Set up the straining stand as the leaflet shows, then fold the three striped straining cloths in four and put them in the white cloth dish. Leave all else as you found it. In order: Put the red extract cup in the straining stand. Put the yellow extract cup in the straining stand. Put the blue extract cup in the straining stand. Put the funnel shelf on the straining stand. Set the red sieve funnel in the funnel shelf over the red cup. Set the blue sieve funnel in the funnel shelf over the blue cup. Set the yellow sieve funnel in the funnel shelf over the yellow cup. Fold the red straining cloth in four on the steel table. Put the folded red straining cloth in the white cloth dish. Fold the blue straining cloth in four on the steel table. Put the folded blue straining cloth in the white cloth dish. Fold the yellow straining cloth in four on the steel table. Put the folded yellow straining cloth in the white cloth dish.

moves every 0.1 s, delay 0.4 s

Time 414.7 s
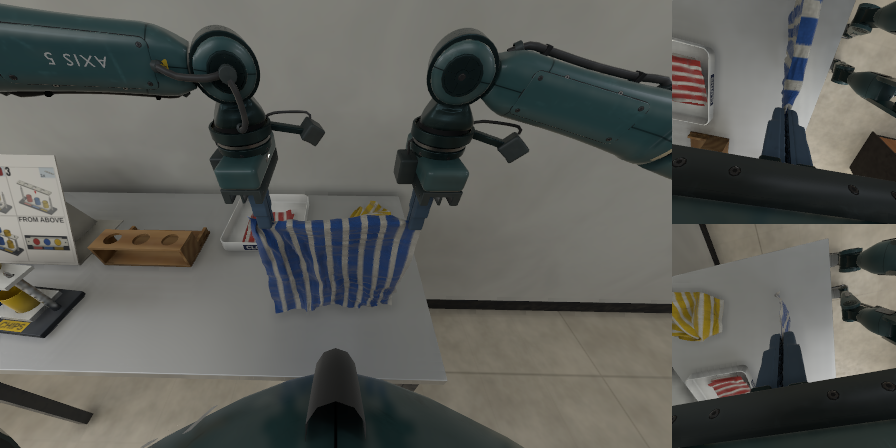C543 R533571325500600500501500400002e603532300 L474571325500600500500500400002e406507293 E500543

hold
hold
hold
hold
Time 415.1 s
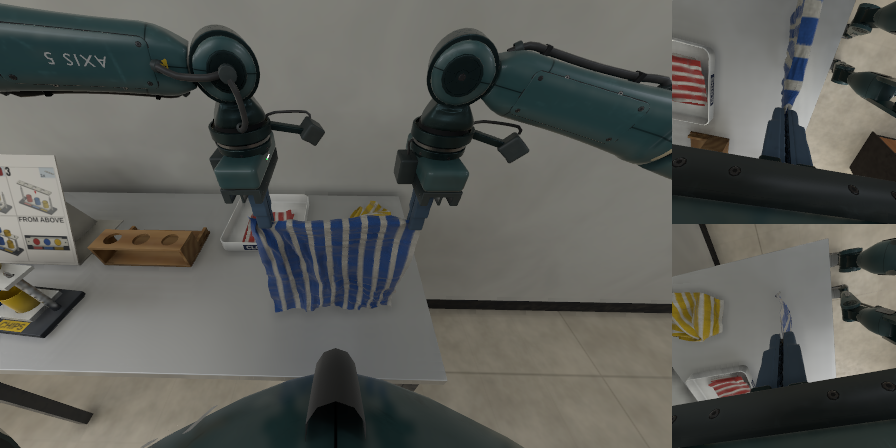C543 R534571325500600500500500400002e603533300 L474571325500600500500500400002e406507293 E500543

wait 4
R501503500 L501503500
R502506500 L503506500
R503509500 L504509500
R504512500 L504512500
R504516502 L505515502
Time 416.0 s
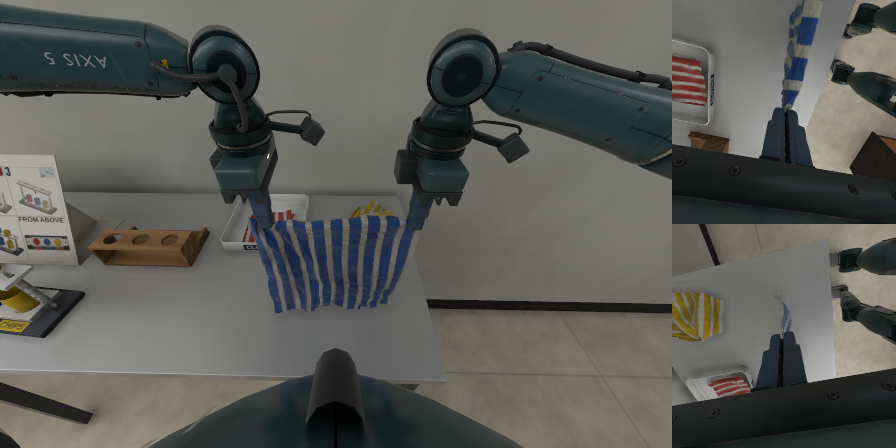C543 R534571325500600500500500400002e603533300 L474571325500600500500500400002e406507293 E500543

R503517505 L505517505
R502518511 L502519511
R501519517 L501519517
R500517520e496504503 L500517521
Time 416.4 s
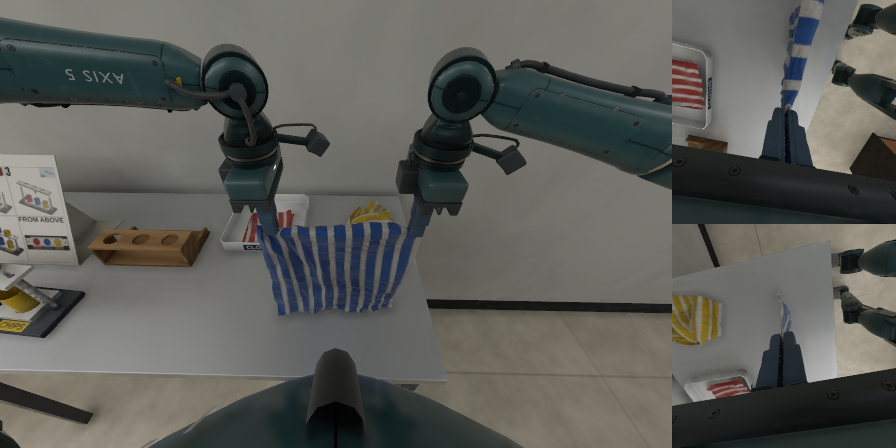C543 R535576325500600500500500400002e604535299 L476576325500600500500500400002e408509295 E500543

R500515522 L500514522e509507508
R500513523 L500513522
R500514523 L500514522
R500516521 L500516522
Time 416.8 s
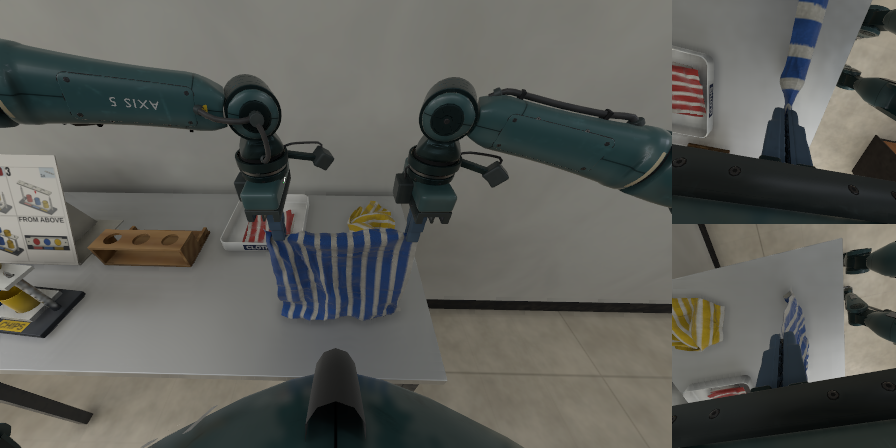C543 R536584331500600500500500400002e604539299 L477584331500600500500500400002e410513298 E500543

R499517520 L500517521
R500517520 L500518520
R500518519 L500518519
R500519519 L500518520
